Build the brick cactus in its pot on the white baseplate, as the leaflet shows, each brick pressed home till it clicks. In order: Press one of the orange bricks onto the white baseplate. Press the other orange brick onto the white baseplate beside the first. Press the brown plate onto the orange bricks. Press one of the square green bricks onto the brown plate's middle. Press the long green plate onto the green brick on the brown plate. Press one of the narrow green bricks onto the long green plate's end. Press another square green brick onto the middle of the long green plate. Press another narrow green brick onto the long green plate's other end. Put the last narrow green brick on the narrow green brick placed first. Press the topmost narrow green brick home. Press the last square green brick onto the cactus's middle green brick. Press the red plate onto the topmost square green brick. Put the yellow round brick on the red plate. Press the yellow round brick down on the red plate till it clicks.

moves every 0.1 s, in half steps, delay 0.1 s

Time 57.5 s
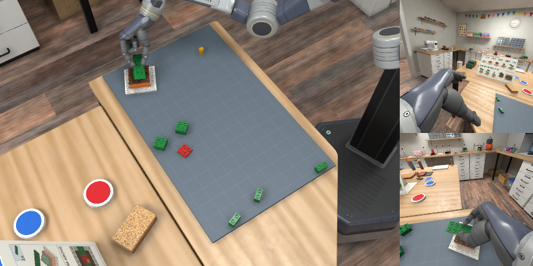C558 R446757465509578438401501487008t515529624i516559625m507545563r490543557l478541551e541741491 L605708365424564496521530593096t515512623i521394624m504394625r487393622l472396602e619726446

R502502500r500499501l501500501
R502502500
hold
hold
hold
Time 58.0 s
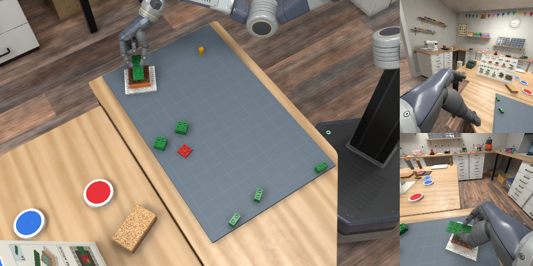C558 R445758465508579439401500487008t515529624i516560625m507545564r490542558l479541552e541741491 L605708365424564496521530593096t515512623i521394624m504394625r487393622l472396602e619726446

R502498498504502496500
R500500496509504495500
R500502496506504497500
R502502498
R504504500
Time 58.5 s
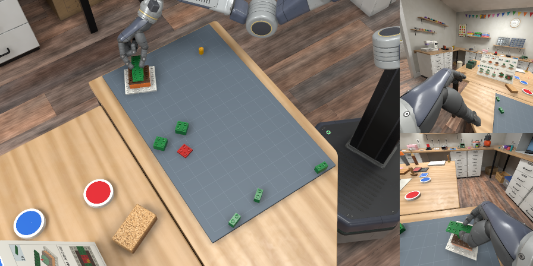C558 R445759465509581442401503489008t515529624i516560625m507545564r490542558l479541552e540740491 L605708365424564496521530593096t515512623i521394624m504394625r487393622l472396602e619726446

R504504500500500500500
R502502500
R502504500
Rt500505499i501495499
Rt500507498i501494498r500501499l500500499
Rt500508498i501492498m499500499
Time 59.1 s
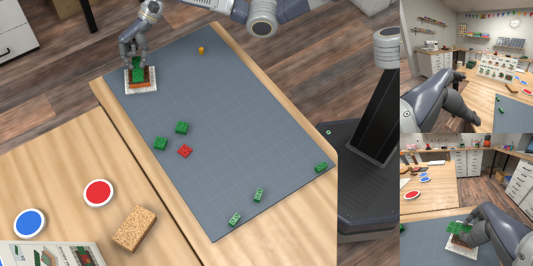C558 R445760465509581442401503490008t516529624i516559625m507545564r490542558l479541552e540740491 L605708365423564496520530593096t515512623i521394624m504394625r487393622l472396602e619726446

Rt500510497i501491497r500501498
R504502500t500512497i501489496m500500499
R504498500i502489496
R504494500
R504494500502498502500
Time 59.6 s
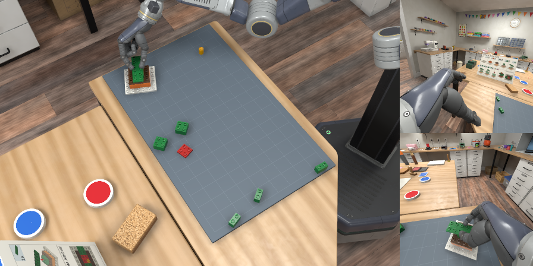C558 R445760465509581442401503489008t515530624i516559625m507545563r490543556l478541551e540740491 L605708365424564496521530593096t515512623i521394624m504394625r487393622l472396602e619726446

R504494500502498504500t501507498i501493498m500500499
R504496500t500503499i500497499
R502500500m500500501r500500501
R502502500l500500501
R504502500m500500502r500499501
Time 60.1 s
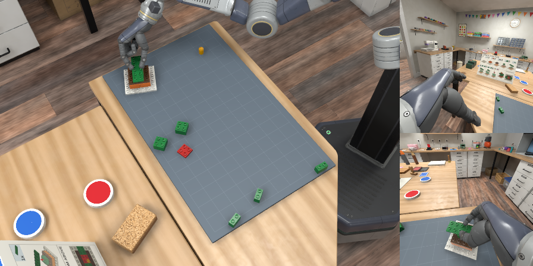C558 R445760465508581442401502489008t515530624i516560625m507545564r490543557l478541552e541741491 L605708365424564496520530593096t515512623i521394624m504394625r487393622l472396602e619726446

R504502500
Rt500504499i500495498
Rt500505499i501494498
Rt500507499i501492498m500500499r500501499l501500499
R504504500t501509498i502490497
R504508500t501511497i502489496
R504514500i502488496m500500499r500500499
R504520500
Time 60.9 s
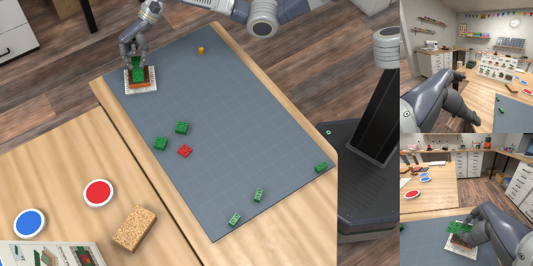C558 R445760465507581442401501489007t516530624i517560625m507545563r490543557l479541551e541741491 L605708365423564496521530593096t515512623i521394624m504394625r487393622l472396602e619726446

R504524500l500501500
hold
R504518500
hold
hold
R504506498t499510497i500491496m500500501
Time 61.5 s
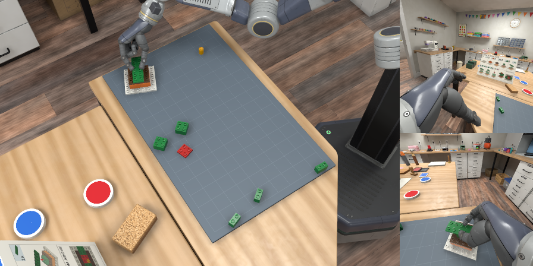C558 R445761465507581442401501489007t517529624i517559625m507545563r490543556l478542551e541741491 L605708365423564496520530593096t515512623i521394624m504394625r487393622l472396602e620726446

R504498498t499502499i499501499m500499505r500500503l500500502
R504496500t499492500i499512500m500498507r500497506l501497505
Rt499489501i499515501m499499509r500498505l501497507
R504496500t499488501i499513501
Rt499494500m500501504r500500502l500500504
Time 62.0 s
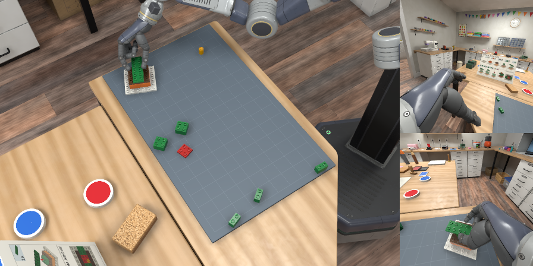C558 R445761465508581443401502489024t515520624i515573625m506543573r490541562l479539558e541741491 L605708365424564496521530593096t515512623i521394624m504394625r487393622l472396602e619726446

Rt500499500r500500502l500500502
R504494498m500500501r500500502
R507486495r500500502e499498506
R510476487500498500500r500500502
R522472470500496502500
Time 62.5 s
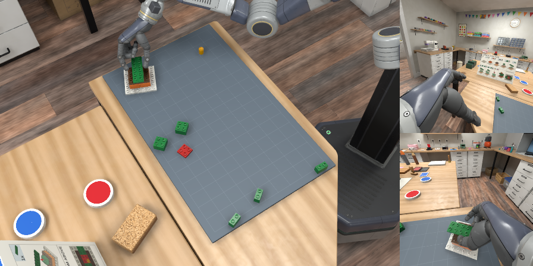C558 R446758464508581443401502488026t515519624i515575625m506543575r490540565l479539560e541741491 L605708365424564496521530593096t515512623i521394624m504394625r487393622l472396602e619726446

R532472449498492502500
R542480430498488500500
R550484415498484500500
R555490410498482500500
R555494410496482500500
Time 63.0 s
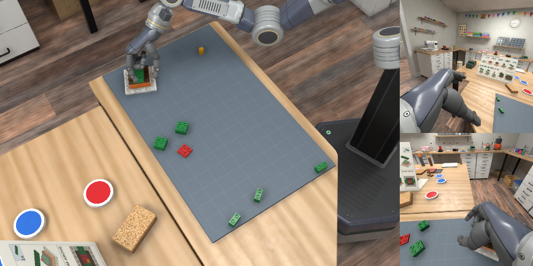C558 R457753444515581443403501477026t515519624i515575625m506543575r490541566l479539560e545746485 L605708365424564496520530593096t515512623i521394624m504394625r487393622l472396602e619726446

R555498412496482500500
R555500412496480498500
R553502412496480498500
R553504412498482500500
R553504412498482500500e511508479
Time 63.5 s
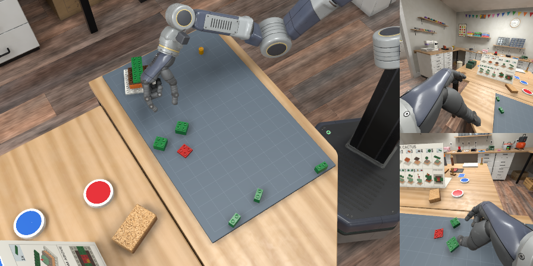C558 R472754420526579444408501460026t515519624i515575625m506543575r490541566l479539560e549750477 L605708365424564496521530593096t515512623i521394624m504394625r487393622l472396602e619726446

R553506412496480500500e506504481
R553506412496480500500
R555508412496480500500
R555508412496482500500
R553508412498482498500
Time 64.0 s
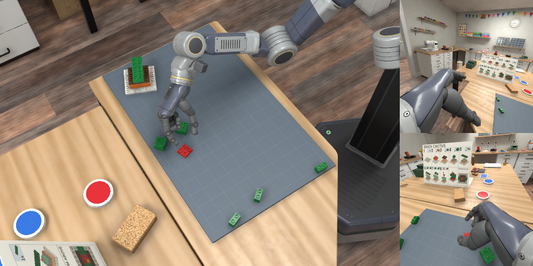C558 R486756395536577448417500444026t515519624i515575625m506543575r490541566l479539560e551751471 L605708365424564496521530593096t515512623i521394624m504394625r487393622l472396602e619726446

R553510412498482498500
R553510412496480500500
R553510412496482500500
R555512412498482500500
R555512410498482500500
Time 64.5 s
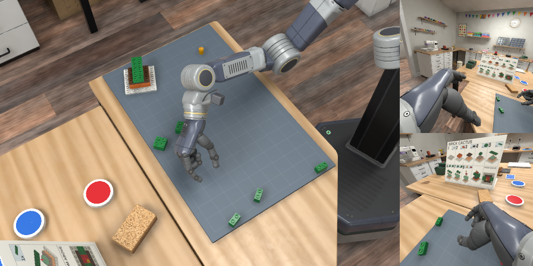C558 R500760371546576454429500430026t515519624i515575625m506543575r490541566l479539560e551748460 L605708365424564496521530593096t515512623i521394624m504394625r487393622l472396602e620726446

R553512412498484498500
R547514423498488498500
R540514436498490500500
R530510453498492500500
R522508468
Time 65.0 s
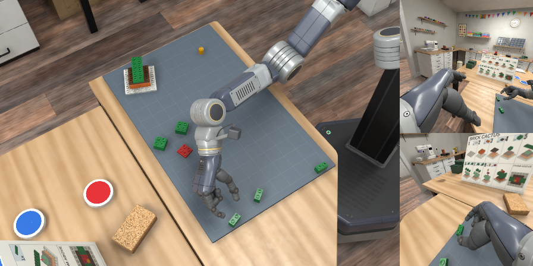C558 R512764351553574459438501421026t515519624i515575625m506543575r490541566l479539560e552743450 L605708365424564496521530593096t515512623i521394624m504394625r487393622l472396602e620726446

R514506484
R507504495
R504502498
hold
hold
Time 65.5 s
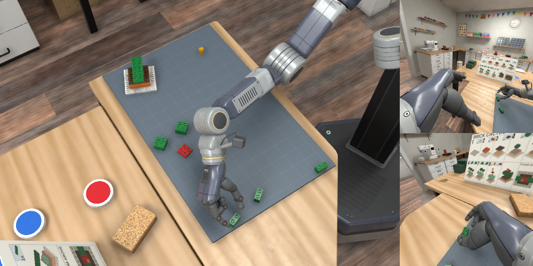C558 R513765349553574459438500421026t515519624i515575625m506543575r490541566l479539560e552743449 L605708365424564496521530593096t515512623i521394624m504394625r487393622l472396602e620726446

hold
R502506502
R502516502500498502500
R502524500
R502526500
R504524502
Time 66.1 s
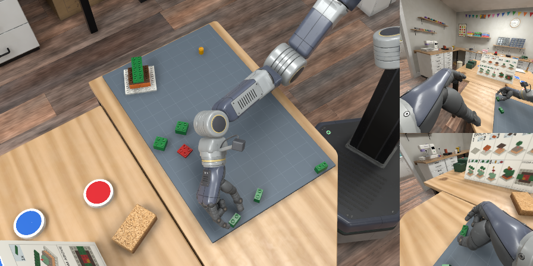C558 R513770349553574459439500421026t515519624i515575625m506543575r490541566l479539560e553743449 L605708365424564496521530593096t515512623i521394624m504394625r487393622l472396602e620726446

R504514500t500504500i500496500
R502508500t500505500i500495500
R502504500t500505500i500495500
Rt500504500i500495500
Rt500504500i500495500
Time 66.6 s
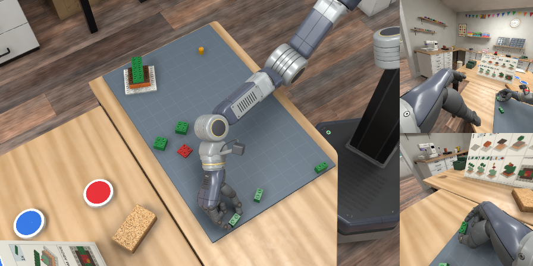C558 R513773349553574459439500421018t515524625i515570625m506543574r490541566l479539560e553744449 L605708365424564496521530593096t515512623i521394624m504394625r487393622l472396602e620726446

Rt500504500i500495500
Rt500503499i500497499
Rt501507498i501492498m500500498r500500498l500500498
Rt501512497i502488497m500500497r500500497
R502498502t501513497m500500497l501500497
R499492508i501488497m500500497r500500497
R494486515500502500500t501513497m500500497r500500497l501501497
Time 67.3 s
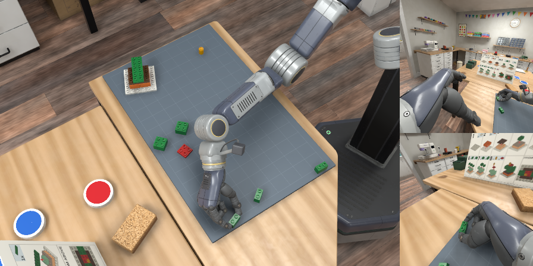C558 R513772350553574459439500421015t515526624i516567625m506543571r490540562l479539557e553744449 L605708365424564496521530593096t515512623i521394624m504394625r487393622l472396602e620726446

R484482530500506500500m500500497r500500497e491506521
R474480547500508500500m500500497r500500497l500500498
R464478566500510500500m500500497l500500498
R454476579500514500500m500500497r500501497l500500498
R451478587500516500500
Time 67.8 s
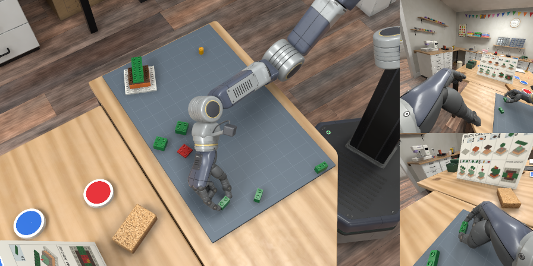C558 R504767364549574454432500427015t515526624i515567625m506544566r491541558l479540553e553748458 L605708365424564496521530593096t515512623i521394624m504394625r487393622l472396602e620726446

R451478589500518500500m500501497l500501498
R449480589500518500500r499501499
R449480589500518500500
R449480589500518500500
R451480589500520500500
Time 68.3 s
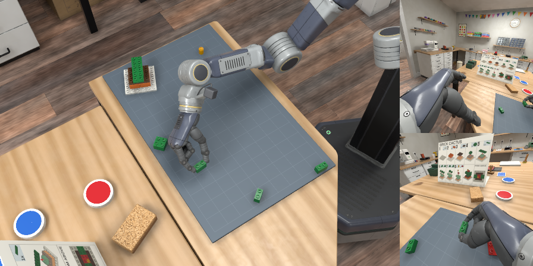C558 R489762388540574446420500440015t515526624i515567625m506545563r490542556l478541551e553751468 L605708365424564496521530593096t515512623i521394624m504394625r487393622l472396602e620726446

R451480589500520500500
R449482589500518500500
R449482589502518500500e486494531
R450482587502520500500e486492533
R449484589500520500500
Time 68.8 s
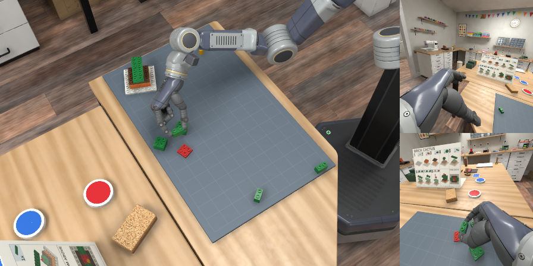C558 R474757412529574440410500456015t515526624i515567625m506545563r490542556l478541551e551751476 L605708365424564496521530593096t515512623i521394624m504394625r487393622l472396602e619726446

R451486589500520500500
R451486589500520500500
R449486589500520500500
R449488589500518500500
R451492587500518500500
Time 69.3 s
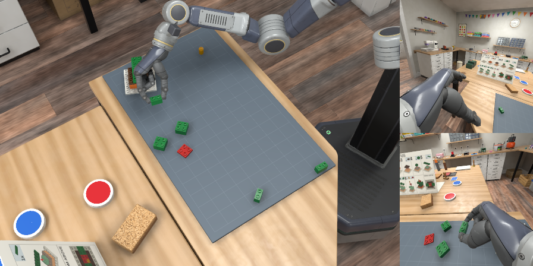C558 R459754437518574435404500473015t515526624i515567625m506545563r490542556l478541551e546747483 L605708365424564496521530593096t515512623i521394624m504394625r487393622l472396602e619726446

R456494579500516500500
R462498568502514502500
R472502553502510502500
R479504538500506500500
R487504525500504500500
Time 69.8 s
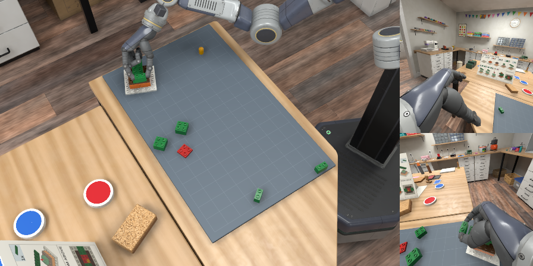C558 R449755454511574434401500484015t515526624i515567625m506545563r490542556l478541551e542743488 L605708365424564496521530593096t515512623i521394624m504394625r487393622l472396602e619726446

R492506515
R499506508t500513497i502487497r500501499l500501500
R502502504
R502500500
hold
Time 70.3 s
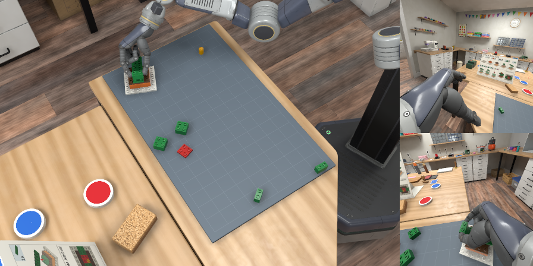C558 R447756456510574434401500485015t514526624i515567625m506545563r490543556l478542551e542742489 L605708365424564496521530593096t515512623i521394624m504394625r487393622l472396602e619726446

R504498500
R504498500
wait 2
R502498498498504500500
R502500498498506500500
hold
R504502500
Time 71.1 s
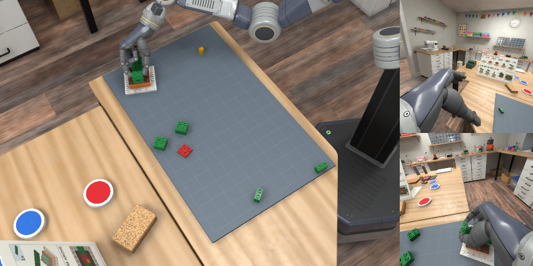C558 R447757456509574433401500488015t514526624i515567625m506545563r490543556l478542551e543743488 L605708365424564496521530593096t515512623i521394624m504394625r487393622l472396602e619726446

R502502500
R502502500
R502502500
R504504500
hold
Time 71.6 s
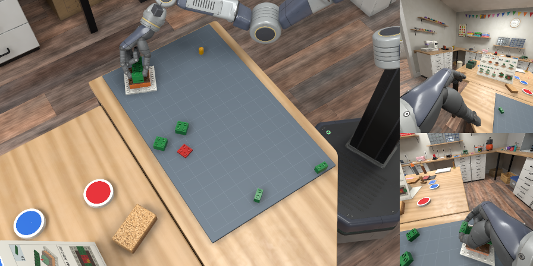C558 R447758456508574433401500488015t515526624i515567625m506545563r490543556l478542551e543743488 L605708365424564496521530593096t515512623i521394624m504394625r487393622l472396602e619726446

hold
R504508500
R504512500
hold
R504506500
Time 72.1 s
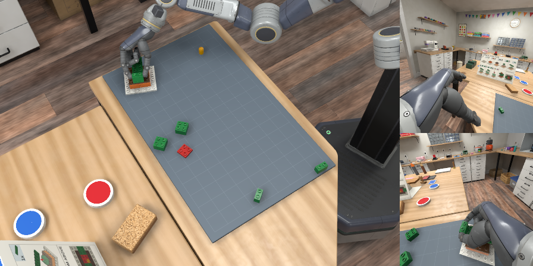C558 R447759456508573433401500488015t515526624i515567625m506545563r490543556l478542551e543744488 L605708365424564496521530593096t515512623i521394624m504394625r487393622l472396602e619726446

hold
hold
R504508500
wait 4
R504502500t500506499i501494499
R502498500t499500500i500499500
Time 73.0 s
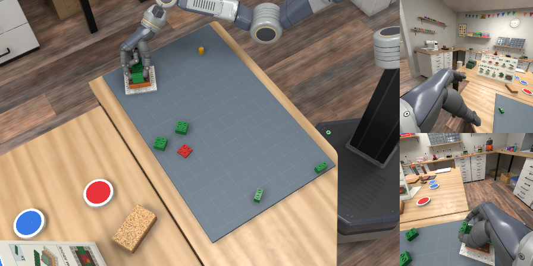C558 R447759456508573433401500488015t516526624i516567625m506545563r490543556l478542551e543744488 L605708365424564496521530593096t515512623i521394624m504394625r487393622l472396602e620726446

Rt500498500i500501500
R504498500t500498500i500503500
Rt500497500i500504500
R504494498t500495500i500506500m500499503r500499502l500499501
R506484497m500500506r500497503l500500503
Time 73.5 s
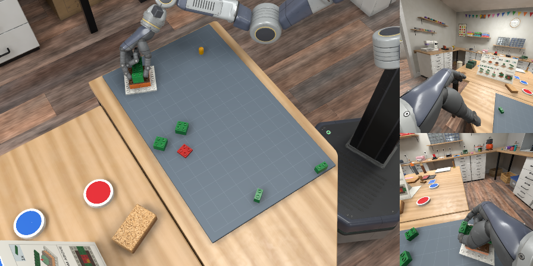C558 R447759456509574433401500488021t516522624i516571626m506544563r490543556l478542551e543744488 L605708365424564496521530593096t515512623i521394624m504394625r487393622l472396602e619726446

R509472493500502500500m500499507r500498506l500499504
R520462480500506500500m500500506r500499504l501497504
R537462462500510500500i499500500m500500505l501498505
R557474444500516500500r500500502e542542483
R569488430500520500500r500500502
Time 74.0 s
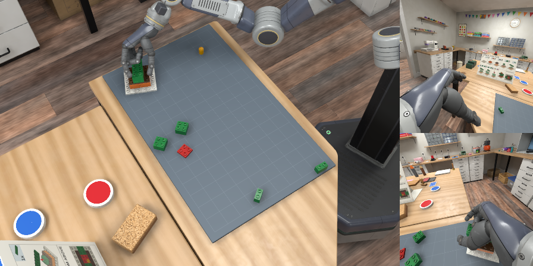C558 R452751450504574433400500494026t516519624i515575626m506544573r490540562l478539557e548749485 L605708365424564496520530593096t515512623i521394624m504394625r487393622l472396602e619726446

R571502424500522500500m500500501r500500502l500500502
R571514426500524500500r500500502
R571524428500524500500r500500502
R567530429500522500500t499500500r500500502
R558534438500518500500
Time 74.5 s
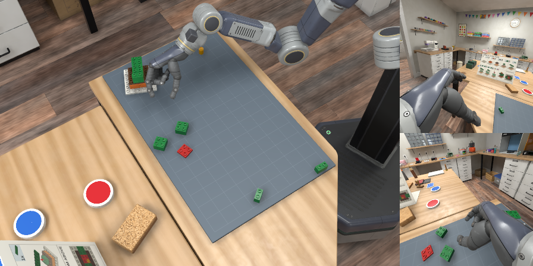C558 R471755429489574434401500516026t516518624i515575626m506544574r490540565l478539560e567761478 L605708365424564496521530593096t515512623i521394624m504394625r487393622l472396602e619726446

R546538451500514500500
R532536470500508500500
R518530484
R509520493
R504512498
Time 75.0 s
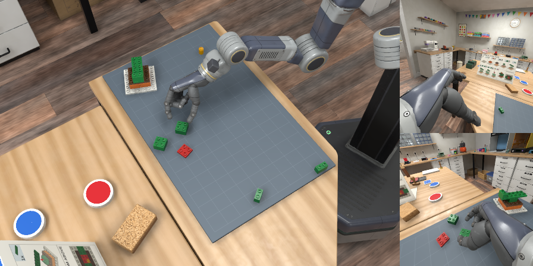C558 R479764420483574435403500525026t515518624i515575626m506544574r490540566l478539560e577765477 L605708365424564496521530593096t515512623i521394624m504394625r487393622l472396602e620726446

hold
hold
hold
R502506500
R502514500
R502522500500502500500
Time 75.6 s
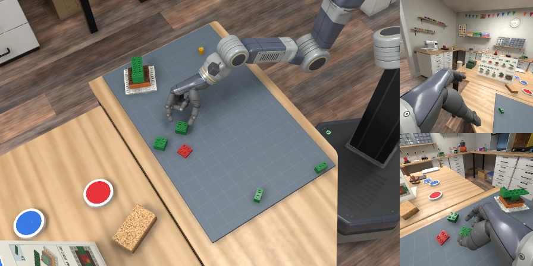C558 R479767420484574435403500524026t515518624i515575626m506544574r490540566l478539560e577765477 L605708365424564496521530593096t515512623i521394624m504394625r487393622l472396602e620726446

R502526500
R502522500
R502514500t500504500i500495500
R502508500t500505500i500494500
R502504500t500505500i500494500
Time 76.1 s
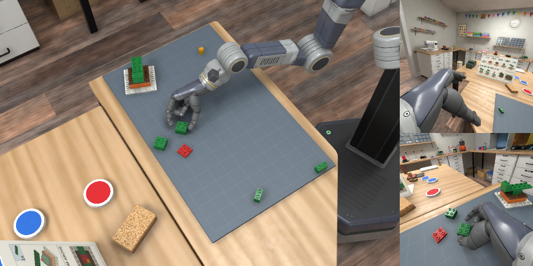C558 R479772420483574435403500525023t515520624i515573626m507544574r490540566l478539560e580766477 L605708365424564496521530593096t515512623i521394624m504394625r487393622l472396602e620726446

Rt500504500i500493500
Rt500504500i500494500
Rt500500499i500497500
Rt501509498i502490497m500500499r500500499l501500499
Rt502517495i503482494m500500497r500500497l501500497
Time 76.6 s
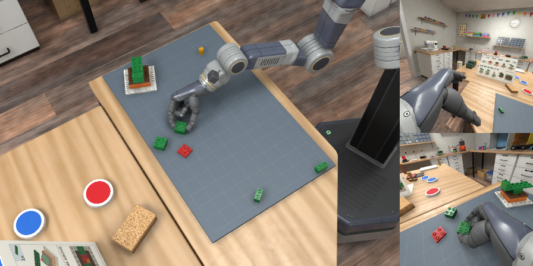C558 R479773420483574435403500525017t515523624i515567626m507544574r490540566l478539560e580766477 L605708365424564496521530593096t515512623i521394624m504394625r487393622l472396602e620726446

R504498500t502524493i504477492
Ri503479492m500500497r500500497l501500497
R502490502m500500497r500500497l501500497
R502478502m500500497r500500497
R497464508500498500500m500500497r500500497l500500498
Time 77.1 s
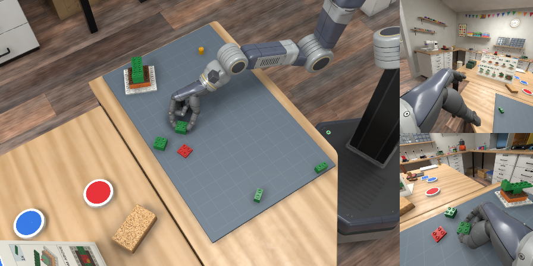C558 R479772420483574435403500525015t515525624i515565625m507544569r490540561l479539555e579765477 L605708365424564496521530593096t515512623i521394624m504394625r487393622l472396602e620726446

R490452515500496500500m500500497r500501497l500500498
R478442532500494500500
R468438547500490500500m500500497r500501498l500501498
R459442558500486500500e440478515
R454450563500484500500
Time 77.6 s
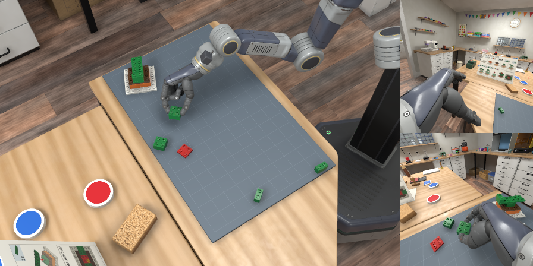C558 R473758428487574434402500519015t515525624i515565625m507544565r490541558l479540552e567761478 L605708365424564496521530593096t515512623i521394624m504394625r487393622l472396602e620726446

R452458567500482500500m500501498r499501499l500501499
R450464569500482502500
R449470571500480502500
R449478573500480500500r500502499l500501499
R447486574500482500500
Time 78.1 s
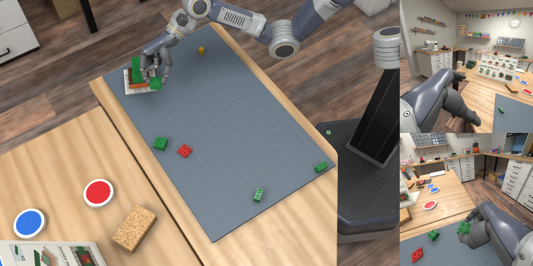C558 R459748446499574433400500501015t515525624i515565625m507545562r490542556l478541551e551751485 L605708365424564496521530593096t515512623i521394624m504394625r487393622l472396602e619726446

R449496573500482502500
R456508563500484502500
R464518550500490500500
R476526533500494500500
R487528521
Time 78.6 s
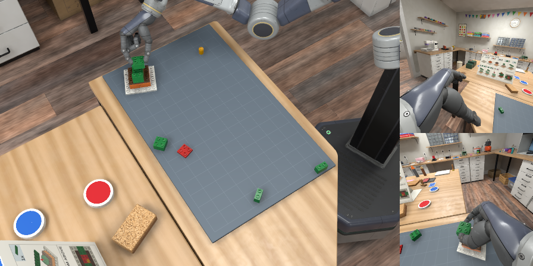C558 R447751463509574433401500487015t515525624i515565625m507545562r490543556l478542550e540740492 L605708365424564496521530593096t515512623i521394624m504394625r487393622l472396602e619726446

R497524510
R502516504
R502510502
R502504500
hold
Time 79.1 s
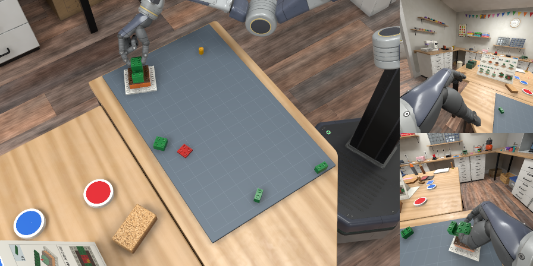C558 R445756465509574433401500487015t515525624i515565625m507545562r490543556l478542550e540740492 L605708365424564496521530593096t515512623i521394624m504394625r487393622l472396602e619726446

hold
R504498500
hold
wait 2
R502500498502498500500
R500504498
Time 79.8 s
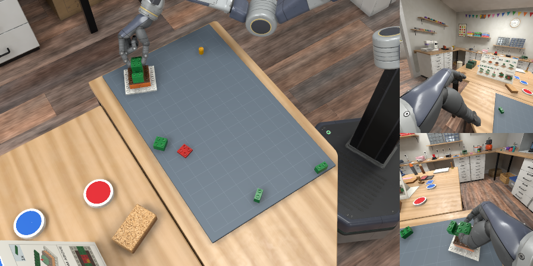C558 R445757465509574434401500486015t515525624i515565625m507545562r490543556l478542550e540740492 L605708365424564496521530593096t515512623i521394624m504394625r487393622l472396602e619726446

R502504498
R502504500
R502502500
R504502500
hold
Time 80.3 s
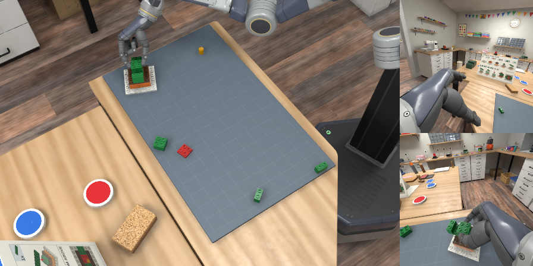C558 R445758465510574434401500486015t515525624i515565625m507545562r490543556l478542550e540740492 L605708365423564496520530593096t515512623i521394624m504394625r487393622l472396602e619726446

hold
R502508500
R502514502
R504518502
R502524502
R502522500
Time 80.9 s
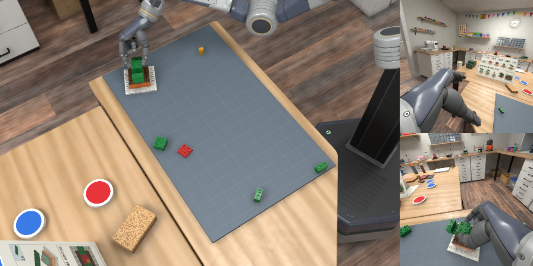C558 R445759465509574434401499486015t517525624i515565625m507545562r490543556l478542550e540740492 L605708365423564496520530593096t515512623i521394624m504394625r487393622l472396602e619726446

hold
hold
R502506500t499512497i501490497
R502498500t500501500i500500501
R502496500t500499500i500501500
